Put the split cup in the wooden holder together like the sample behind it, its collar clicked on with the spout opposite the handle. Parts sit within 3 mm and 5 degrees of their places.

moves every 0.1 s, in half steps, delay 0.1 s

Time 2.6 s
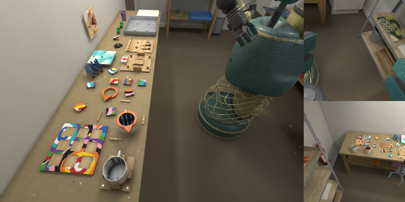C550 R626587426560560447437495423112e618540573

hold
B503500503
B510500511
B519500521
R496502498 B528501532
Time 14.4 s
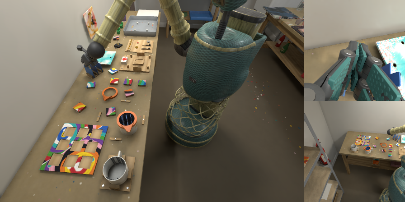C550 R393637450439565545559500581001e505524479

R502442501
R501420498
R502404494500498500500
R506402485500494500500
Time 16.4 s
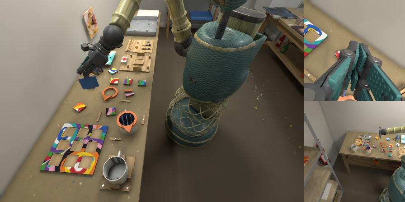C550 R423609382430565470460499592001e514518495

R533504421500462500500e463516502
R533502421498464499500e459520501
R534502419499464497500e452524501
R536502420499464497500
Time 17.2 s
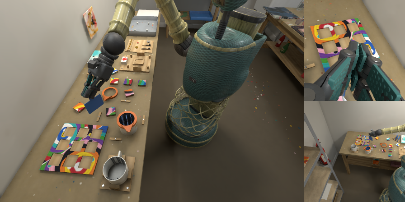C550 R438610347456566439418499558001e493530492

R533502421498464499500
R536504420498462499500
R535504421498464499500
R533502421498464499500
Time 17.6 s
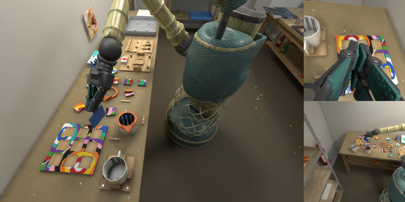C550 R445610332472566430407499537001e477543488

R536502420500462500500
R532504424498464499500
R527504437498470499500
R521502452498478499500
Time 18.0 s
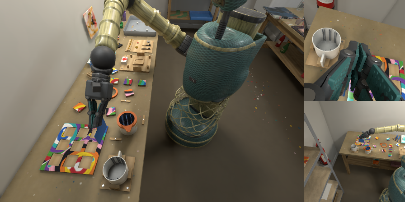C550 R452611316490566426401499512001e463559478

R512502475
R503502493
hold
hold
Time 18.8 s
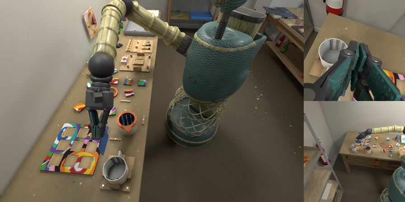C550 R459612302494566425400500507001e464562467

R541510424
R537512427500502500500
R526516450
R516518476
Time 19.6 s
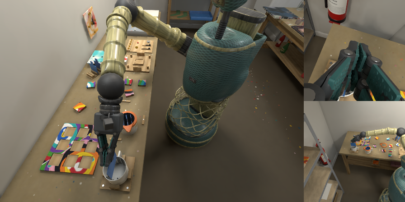C550 R466617289494566425400500509001e470564451

hold
hold
R500508500500502500500
R500518500
R503524499499502502500
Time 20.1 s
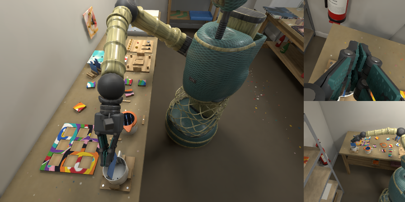C550 R466619289493566425400501510001e471564451

R503528499
R502542501
R500558500e500506489
R500564500e501506487
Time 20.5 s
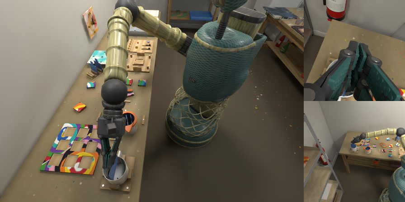C550 R466628289492566425401500510001e471564450

R500556500e501508487
R500542500e502506490
R502526501e500506494
R502512501e501502498
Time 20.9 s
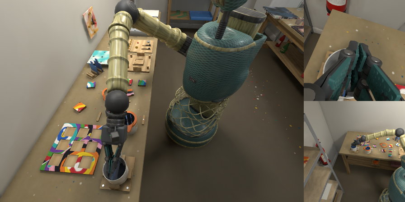C550 R466637289492566425401500510001e471566447

Re500502500
hold
hold
R500506500503500499510
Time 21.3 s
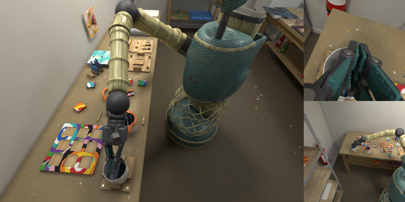C550 R466637289492565425401500510001e471566448

R500506500503500499507
hold
hold
R500494500
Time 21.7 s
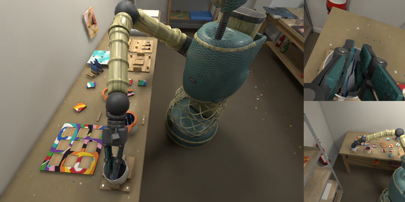C550 R467638289492566425401500510013e471566447

R500476504
R500454511
R498432527500504500500
R491428544500510500500e523440546
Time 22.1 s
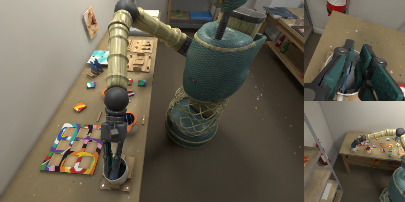C550 R466627293491566425401500513013e471563452

R479452569500522500500e549412551
R469482589500532500504
R462498597500536500500
R461502599502538501507
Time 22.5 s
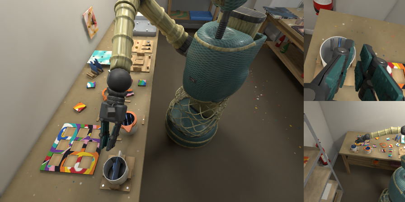C550 R460623310476565428405501532017e486542463

R461504599502538501500e622410513
R460502600502538501504e628422503
R460502600502538501500
R461502599502540501504
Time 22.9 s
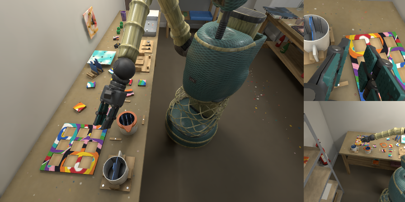C550 R450623334455565439420501560028e512525465

R461504599504540501500
R461504599504538501503e594474485
R460504601502538501500e583480485
R460504601502540501504e569486488
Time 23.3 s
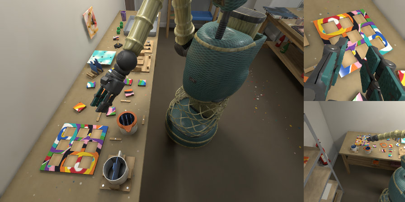C550 R442624354441565452437500578033e534518462

R463504599502538501500e553492491
R461504599502538501504e542494493
R461504599502538501500e533496493
R463504599503538499503e523498496
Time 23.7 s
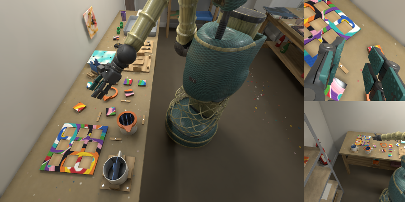C550 R434624376430565470461500592041e544516460

R463504599503540499500e516498498
R463502599502540501504e510500497
R463504599502538501500e504500495
R464504598502538501504e498502495
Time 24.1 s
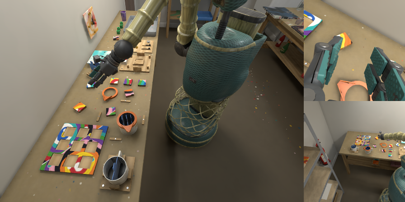C550 R425624400425566494492501600051e547516461

R464504598502538501500e493502495
R463504599502538501503e487504495
R462504601502538501500e483504495
R463504599502538501504e478506496
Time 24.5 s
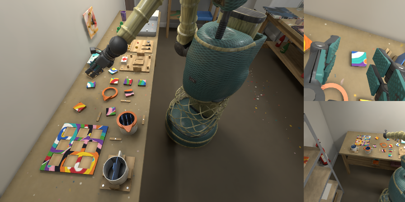C550 R416625423426566515521501598059e544516461

R464504598502538501500e474508494
R464502598503538499504e470508495
R464502598503538499500e465508497
R465504596502536501506
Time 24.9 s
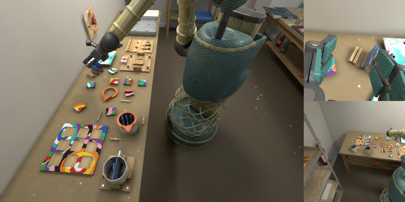C550 R408625444434566535547500588067e538517461

R470504581502532501500
R477502558502524501500
R488500530502512501500
hold
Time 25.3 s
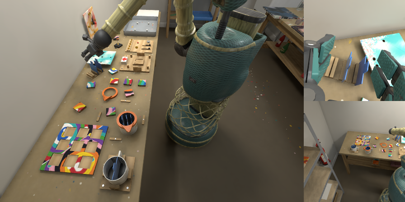C550 R404626455439566544559500581070e532518462

hold
hold
R495512502500500500460
R487524506500500500460
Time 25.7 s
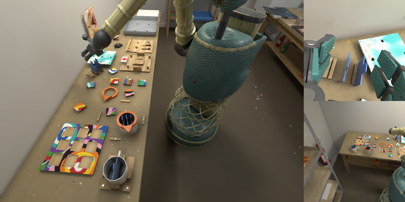C550 R404628456439566545559500581061e532519461

R482536508500500500460
R484542509500500500474
R488540508
R491532507
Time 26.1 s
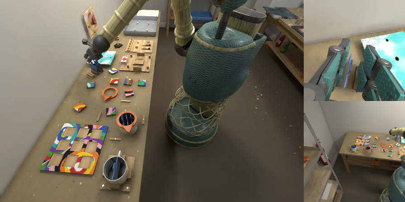C550 R400635457439566545559500581024e526522457

R494522504
R497514501
hold
R502502501
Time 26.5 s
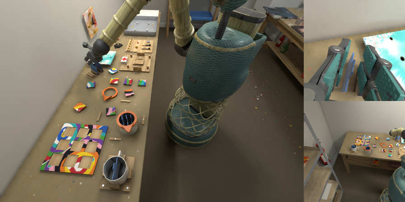C550 R399639458439566545559500581024e524524455

R502500501500500500476
hold
hold
hold
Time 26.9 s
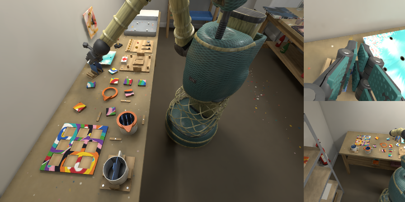C550 R399639458439566545559500581001e524524455

hold
hold
R500486500
R500468500
R500440500e520478536
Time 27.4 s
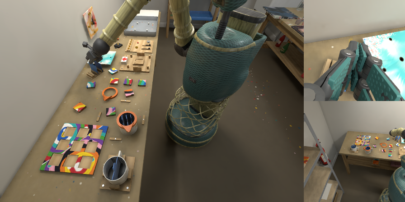C550 R399636458439566545559500581001e525523457

R501416498500498500500e530472550
R503402493e532470560
R507402483500494500500e536472557
R518420455500484500500e541476542
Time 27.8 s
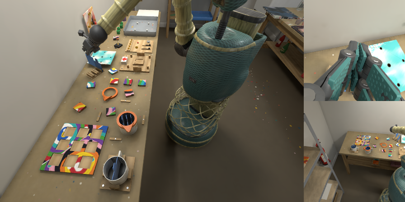C550 R401614455438566542556500583001e532516469

R529446426500474500500e543482528
R537472407500468500500
R539490401500466500500
R539500401500464500500
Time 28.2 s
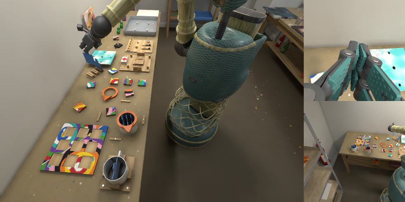C550 R409608435429566526534499594001e540513473

R541500400498464499500
R541500400498464499500e517496507
R541502400498462499500e513496505
R542502398498462499500
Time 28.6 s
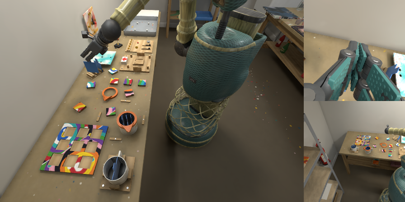C550 R417608415425566508511500599001e544512474

R541500400498464499500
R539500401498464499500
R540500398500462500500
R542502398500464500500e483502504
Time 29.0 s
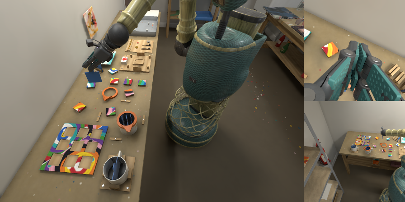C550 R427608390426566486480499598001e543512475

R542502398498464499500e478504502
R541500400499462497500e468506505
R541500400499462497500e462508504
R541502400498464499500e454510501
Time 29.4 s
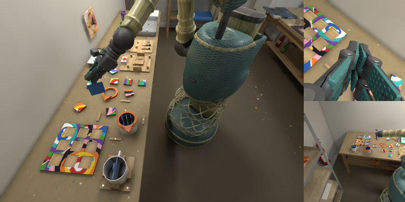C550 R437608368433566466455499589001e537513475

R540502398498464499500e446512500
R541502400498462499500
R541500400498462499500
R541500400498464499500
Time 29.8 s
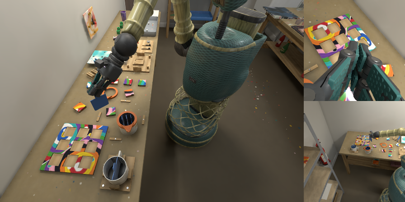C550 R445608349443566451435499576001e525517474

R542502398498464499500
R542502398498462499500e415540486
R541502400498462499500e410548482
R541502400498464499500e406556478
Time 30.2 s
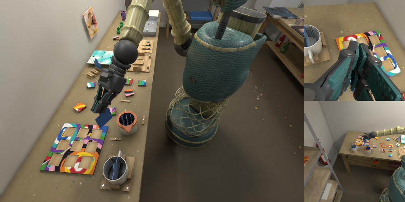C550 R456608324460566436415499553001e507525471

R541502400498464499500e404566471
R541500400498462499500e405574463
R541500400498462499500e411582454
R541502400498464499500e418590446
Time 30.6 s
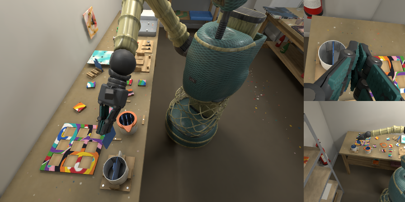C550 R465607302479566428404499527001e488541462

R540508404498466499500e429592440
R529524426499472497500e450576448
R519540452496482499500e468556462
R509542478498492499500e482532480
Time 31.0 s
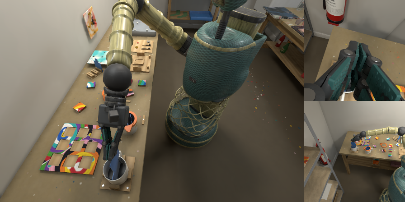C550 R471613288492566425401500511001e477556451

R502536494e493514491
R502518501e496504499
R502508501500500500500e500502500
R500502500
